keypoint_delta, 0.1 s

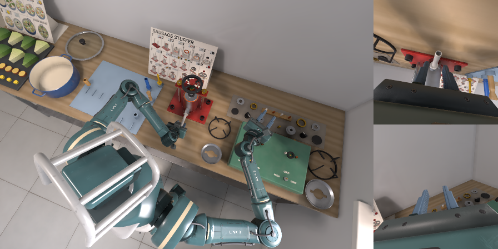R 381 750 329, 65 10 75, 76 0 -65, 35. L -17 1008 389, 27 70 66, -93 1 37, 34. Base. Camera 1081, 2 93 36, 100 -2 0

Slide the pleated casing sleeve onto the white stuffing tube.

R500500500 L498495495500499500500500500 B500500500
